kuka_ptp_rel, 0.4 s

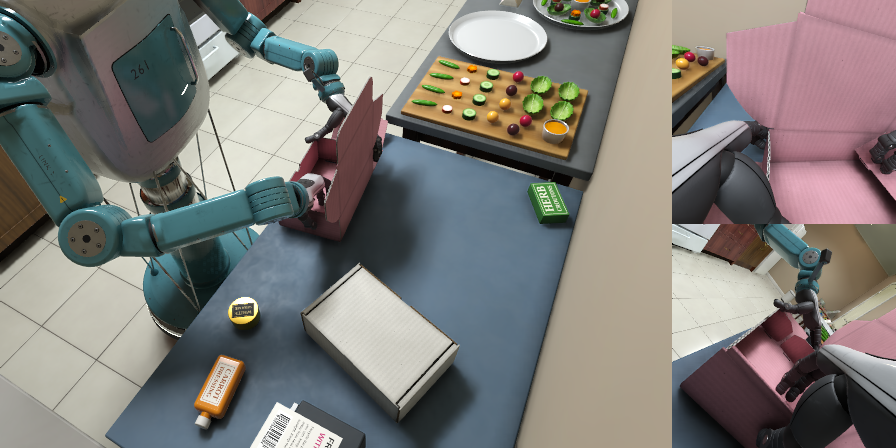R joints 44 28 -44 84 79 -63 -62, 507 -94 55, 16 15 -98, 5 99 16, 44, tips 15 17 124, 22 74 125, 4 78 125. L joints 17 25 -24 101 47 -49 47, 494 92 53, -2 -77 -63, -99 -8 13, 96, tips 24 36 107, 22 -126 110, 4 -126 111. Torso joints 324. Base. Camera 783 -652 790, -25 57 -78, 94 33 -5

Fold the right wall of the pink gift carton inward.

R: PTP_REL {A1 -1.64, A2 0.78, A3 -0.04, A4 1.83, A5 -1.91, A6 2.86, A7 -1.94}
R: GRIP(22.8)
R: SET_thumb({thumb_x 0.1, thumb_y 2.0, thumb_z 0.2})
R: SET_index({index_x -0.8, index_y -2.7, index_z 0.3})
R: SET_middle({middle_x 0.0, middle_y -2.8, middle_z 0.3})
